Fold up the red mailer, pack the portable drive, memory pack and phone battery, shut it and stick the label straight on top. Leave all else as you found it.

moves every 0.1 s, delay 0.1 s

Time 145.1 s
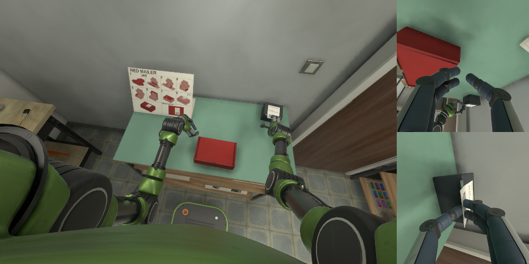C560 R619716397529534590510406532000t500494645i512507646m488508646e573647280 L494704369547588509486497599010t500514646i512487647m488487647e447658263

Rt500514493
Rm500488495
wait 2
R499491498
R499481497
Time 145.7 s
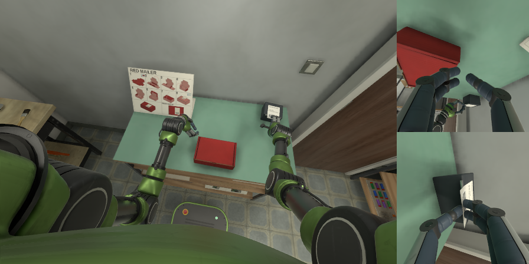C560 R619716397529534590510406532000t500494644i512507646m488507646e573647280 L494704369547588509486497599010t500514646i512487647m488487647e447658263

R498472496498500501500
R498466493497500501500
R497458491495500502500
R495454488493500502500
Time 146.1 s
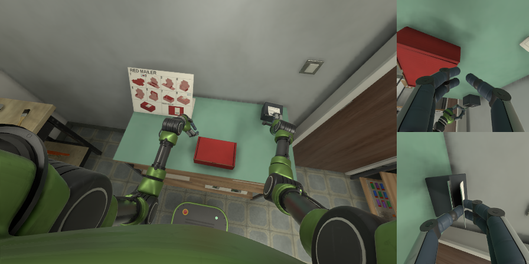C560 R619707396528536589511407535000t500495644i512507646m488507646e571649276 L494704369547588509486497599010t500514646i512487647m488487647e447658263

R489455486492500502500
R482462484492500502500
R470473480493499502500
R459483476494499502500
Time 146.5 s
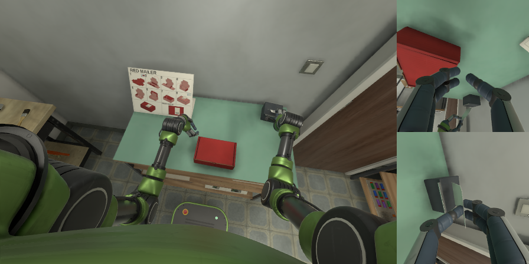C560 R615693391527546585513411544000t500495644i512507646m488507646e569651272 L494704369547588509486497599010t500514646i512487647m488487647e447658263

R449492473495498501500
R446497472496498501500t500512494m500487494
R444499472497498501500
R444500472497498501500
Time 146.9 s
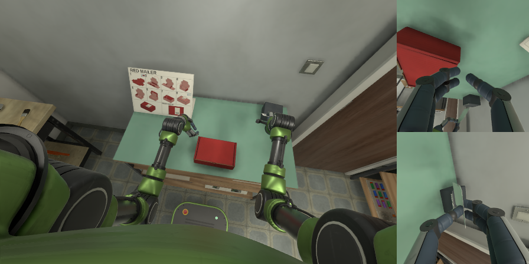C560 R597690382525551582514414549000t500495644i512507646m488507646e562655263 L494704369547588509486497599010t500514646i512487647m488487647e447658263

R444500472497498501500
R444500472497498501500
R444500472497497501500
R444500472496497501500
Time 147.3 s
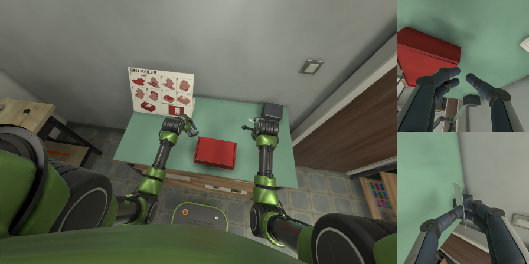C560 R577690372523555581514416553000t500495644i512507646m488507646e557657253 L494704369547588509486497599010t500514646i512487647m488487647e447658263

R444500472496498501500
R444500472497498501500
R444500472497498501500
R444500472497498501500
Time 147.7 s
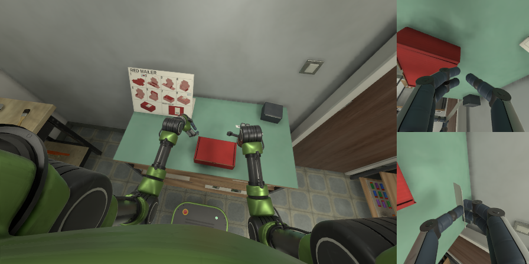C560 R560690364520558579513419556000t500495644i512507646m488507646e555658245 L494704369547588509486497599010t500514646i512487647m488487647e448658263

R444499472496498502500
R444500472496497502500
R446500472496497501500
R450504473497498501500
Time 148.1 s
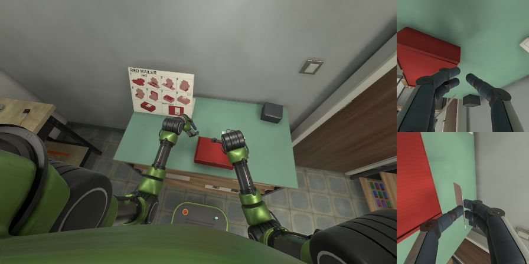C560 R537690353517562577513422561000t500495644i512507646m488507646e555659240 L494704369547588509486497599010t500514646i512487647m488487647e448658263

R464510476498499501500
R478516481499499501500
R491514488
hold
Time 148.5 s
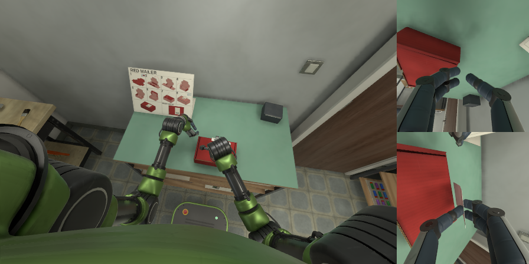C560 R525694345516564575512423563000t500495644i512507646m488507646e556659238 L494704369547588509486497599010t500514646i512487647m488487647e448658263

hold
hold
hold
hold
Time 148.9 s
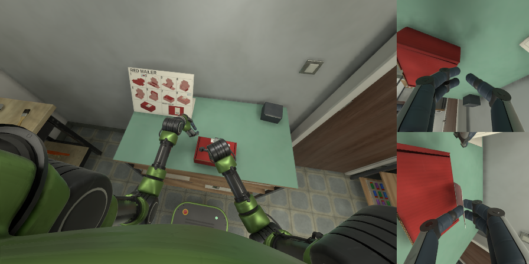C560 R525695344515564575512423563000t500495644i512507646m488507646e556658237 L494704369547588509486497599010t500514646i512487647m488487647e448658263

Rt500511495i500487494
R500499498
hold
hold
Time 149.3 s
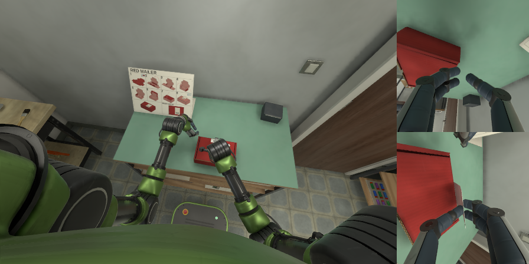C560 R525695344515564575512423563000t500495644i512507646m488507646e556658237 L494704369547588509486497599010t500514646i512487647m488487647e448658263

hold
R499504493
R498508487
R497512482
R497513482
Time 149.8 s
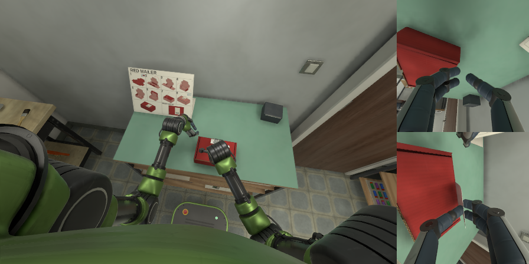C560 R524697342515564575512423563000t500495644i512507646m488507646e557658235 L494704369547588509486497599010t500514646i512487647m488487647e448658263

R497515483
R497516485 L503500499
R497517486 L517502495
R498518487 L532505490
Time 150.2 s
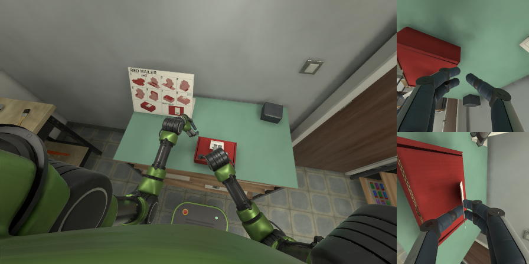C560 R523701338516564575512423563000t500495644i512507646m488507646e559658231 L494704369547588509486497599010t500514646i512487647m488487647e448658264

R499518490 L544507486
R499517492 L547507485
R499517493 L548507485
R499516495 L547507485
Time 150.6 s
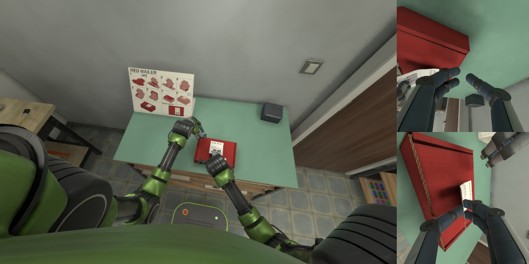C560 R523708333516564575512423563000t500495644i512507646m488507646e561658229 L507706366547588509486497599010t500514646i512487647m488487647e449658264

R499510496 L546508485
L543509486500501500500
L530511488
R500500499 L516512491
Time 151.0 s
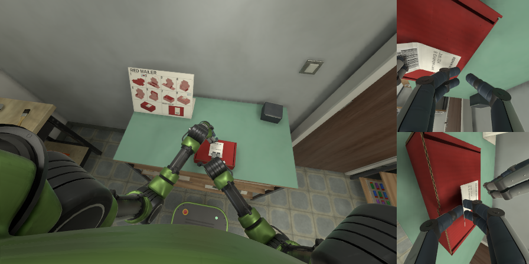C560 R522713332516564575512423563000t500495644i512507646m488507646e562658228 L524709361547588509486497599010t500514646i512487647m488487647e452658266

L504513494
L500513495
L499510496
hold
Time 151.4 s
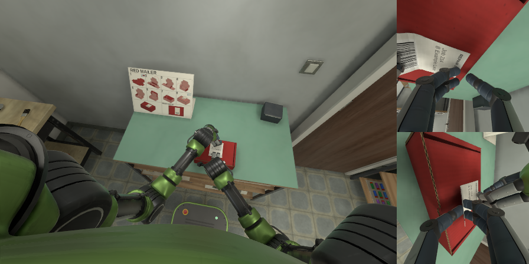C560 R522713332515564575512423563000t500495644i512507646m488507646e562658228 L528713359547588509487497599010t500514646i512487646m488487647e453658267

Li500498502
Rt500511495m500486493 Li500497503
Li500496504
Rt500508496i500490495m500490495
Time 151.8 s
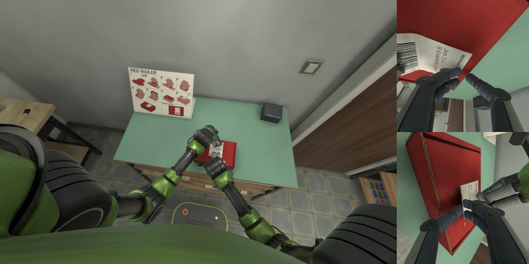C560 R522713333515564575512423563000t500494645i512507646m488507646e562658229 L528714359547588509487497599009t500514646i512489644m488487647e453658267

R500498499t500503499i500497499m500496499 L498507499500500500500i500495504
R500497499t500499500i500501500m500501500 L498507499i500494504
R500496500t500498500i500502500m500502500
R499495499t500497500i500504500m500504500 Li500493505
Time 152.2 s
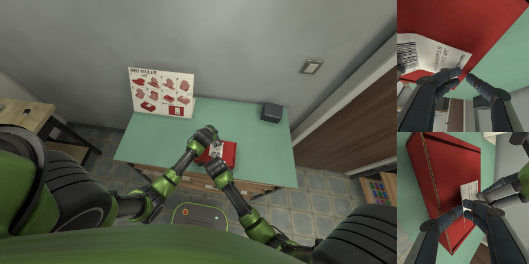C560 R522713333515564575512423563000t500493645i512507647m488507647e562658229 L528714359548587509487497599009t500514646i512489645m488487647e453658267

R498495494t500497499i500505500m500505500 Li500493505
R497496488t500492499i500507500m500507500 Li500492505
R497497484t500494499
R496496480t500496498i500504500m500504500 Li500493504
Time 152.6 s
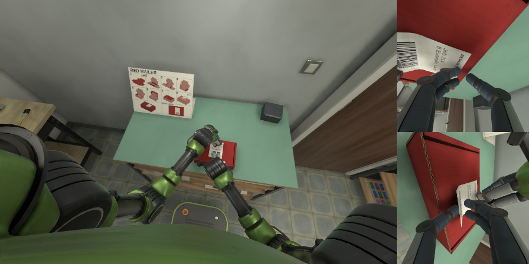C560 R522712332515564575512423563010t500485646i512512646m488512646e562658228 L528713358548588509487497599010t500514646i512487646m488487647e453658267

R495497475t500499498 L499509499
R494497470 Li500500502
R493498463t500502497 Li500504501
R493499462t500503498 Li500507500
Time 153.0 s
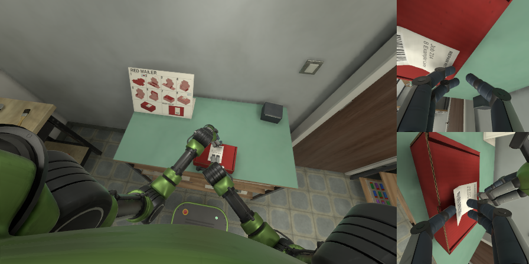C560 R521711327516563576512423562019t500479646i512515646m488515646e566657225 L528713358548588508487498599015t500514646i512478649m488487647e453658267

R495501473 Li500508500
Rt500502500 Li500508500
Rt500501501 Li500509499
Rt500501501 Li500509499
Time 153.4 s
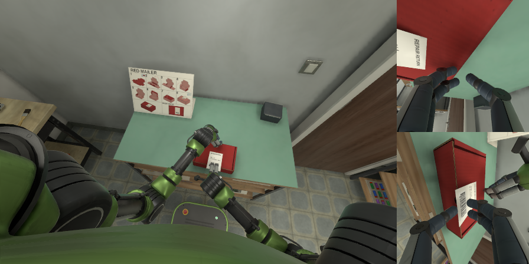C560 R519711315516564576512423562016t500482644i512516646m488516646e572655223 L528713359548587508487498599013t500514646i512481648m488487647e453658269

Rt500501501 Li500510498
Rt500501501 Li500511498
Li500512498
R500500502t500500501 Li500512498
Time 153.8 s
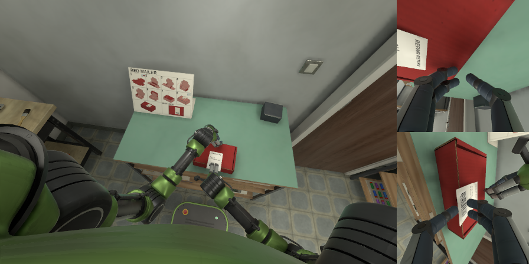C560 R519711315515564575512423563015t500483645i512516646m488516646e572655223 L528713359548587508487498599012t500514646i512482648m488487647e453658268

R499501503 Li500511498
R499501504 Li500510498
Li500506499
Li500502500
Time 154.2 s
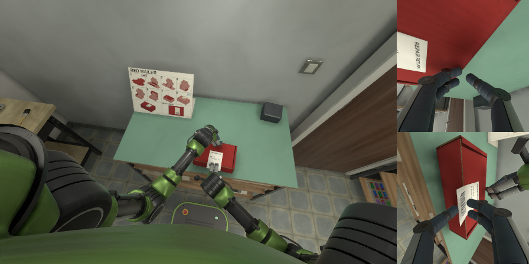C560 R519711316515564575512423563015t500483646i512516646m488516646e571655223 L528714359548587508487498599008t500514646i512492645m488487647e452658268

Li500500501
Li500498502
Rt500499499 Li500497502
L498505499i500496503
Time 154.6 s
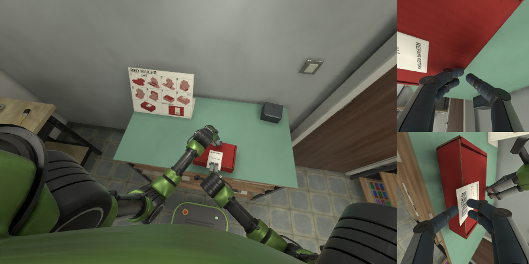C560 R519711316515564575512423563015t500483646i512516646m488516646e571656223 L528714359548587509487497599007t500514646i512493644m488487647e452658268

L498505498i500495503
L499504497i500495503
L500503497i500494503
L500501497i500494503
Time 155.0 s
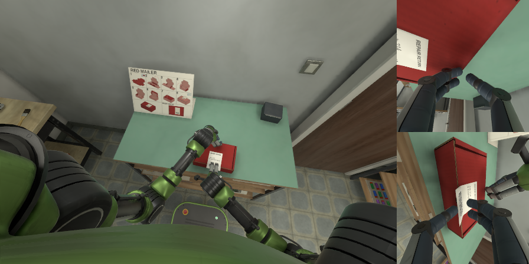C560 R519711316515564575512423563016t500483645i512516646m488516646e571656223 L528714358547588509487497599008t500514646i512491645m488487647e452658267

L500500497i500492503
L499498497i500491504
Rt500500501 L498496497i500491503
L496490497i500492503
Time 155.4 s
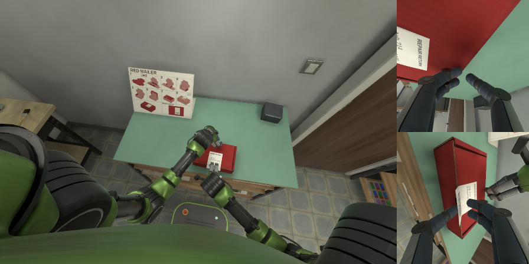C560 R519711315515564575512423563016t500483645i512516646m488516646e571655222 L528713357547588509487497599009t500514646i512489646m488487647e452658266

L491486499
Rt500501500 L482486502500501500500i500501499
L472490504500503500500i500504498
L465495505500504500500
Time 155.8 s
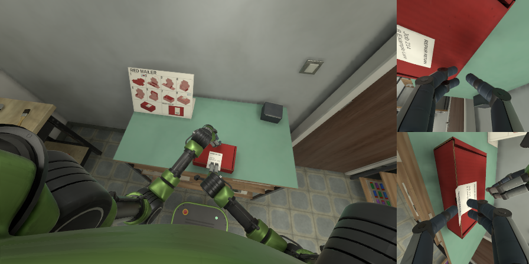C560 R519711315515564575512423563016t500483646i512516646m488516646e571655222 L525709357547588509487497599013t500514646i512482649m488487647e450658265

L466497505500504500500i500503499
L477498503
L489499501
hold
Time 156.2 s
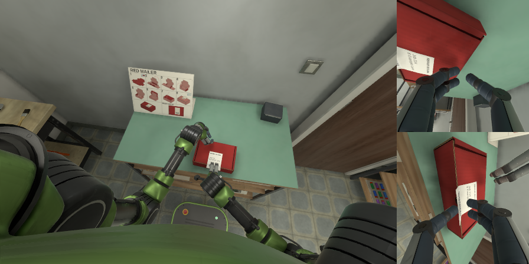C560 R519711315515564575512423563015t500483646i512516646m488516646e571655222 L514708359548588506491497600011t500514646i512486647m488487647e448658262

hold
hold
hold
hold
L500499498
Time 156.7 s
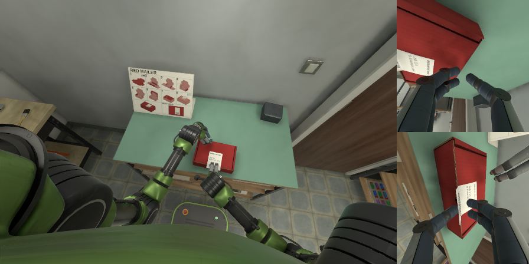C560 R519711315515564575512423563015t500483646i512516646m488516646e571655222 L514708359548588506492497600010t500514646i512486647m488487647e448658261

hold
hold
Rt500500499
hold
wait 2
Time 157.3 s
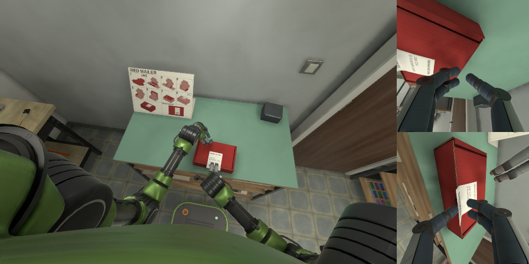C560 R519711315515564575512423563015t500483645i512516646m488516646e571655222 L514708359548588506492497600010t500514646i512486647m488487647e448658261

hold
R499503498505500499500
R499506498509501498500
R498509497513501497500t500500501
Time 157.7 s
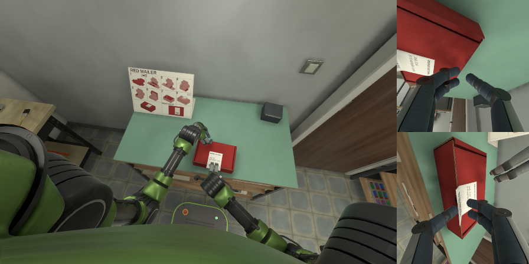C560 R519712315516563576512422562015t500483645i512516646m488516646e572655222 L514708359548588506492497600010t500514646i512486647m488487647e448658261

R499509498514502497500
R499509498514502497500
R499508499513501498500
R499506499509501499500
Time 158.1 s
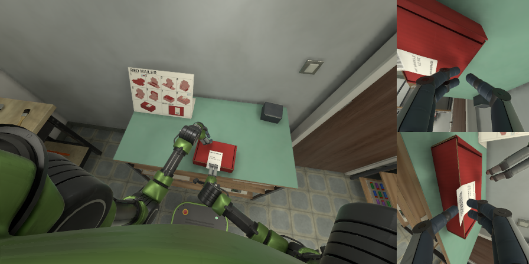C560 R518714315520549585510413548015t500483646i512516646m488516646e575655223 L514708359548588506492497600010t500514646i512486647m488487647e448658262

hold
hold
hold
Rt500499500
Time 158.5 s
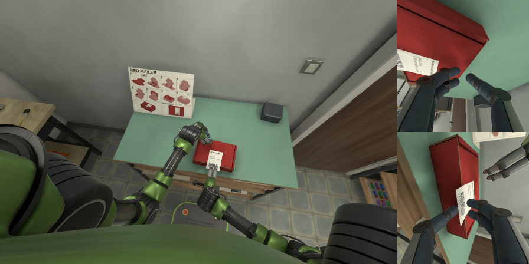C560 R518716315521542588510409541015t500483646i512516646m488516646e576655224 L514708359548588506492497600010t500514646i512486647m488487647e448658261

hold
R500499498
R501499497500500499500
hold
